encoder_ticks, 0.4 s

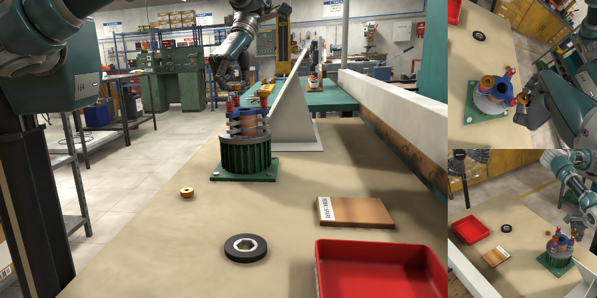R joints 113 9 -111 81 126 -113 -161, 467 -10 179, 0 -1 -100, -67 -74 0, 12, tips 18 28 107, 17 65 108, 6 44 66, -10 42 59, -22 41 53. Torso joints 610. Base. Camera 484 -772 264, -6 96 -28, 100 5 -7
3328,2148,789,2972,3485,758,216,12,18,28,107,17,65,108,6,44,66,-10,42,59,-22,41,53,610,0,0,2048

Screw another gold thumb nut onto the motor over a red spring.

3317,2148,787,2977,3477,767,220,0,17,32,105,18,59,106,6,44,64,-11,43,57,-22,41,51,610,0,0,2048
